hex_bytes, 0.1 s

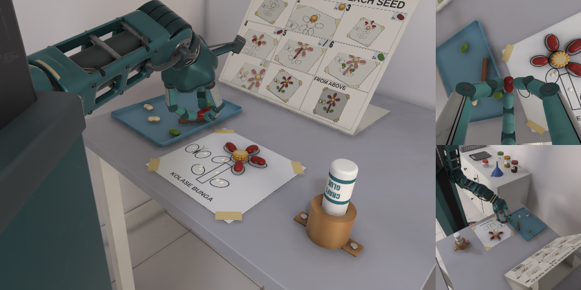R -24 291 607, 16 90 39, -13 42 -90, 17, tips 0 -17 152, 15 9 152, -14 8 152. Base. Camera 366, 2 52 85, 100 -3 0

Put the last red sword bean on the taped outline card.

88C8B57E4755808880FBF800800800800800800800800800800800800
